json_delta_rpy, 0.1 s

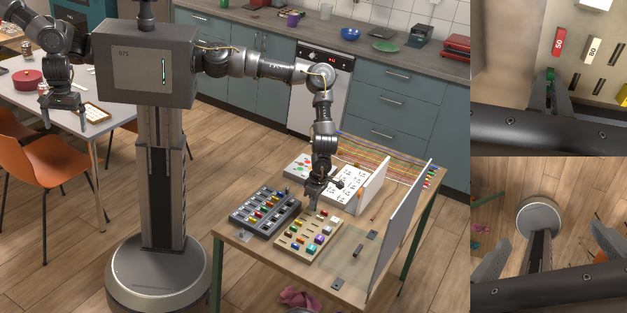R 379 -199 355, 0 0 -100, 0 -100 0, 110. L 244 671 15, 0 0 -100, 86 -51 0, 8. Base. Camera 1693 430 1169, -83 -4 -55, -9 99 6

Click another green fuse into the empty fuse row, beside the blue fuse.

{"left": {"position": {"x": 0.1, "y": 0.1, "z": 1.4}, "grip": 0.00}}
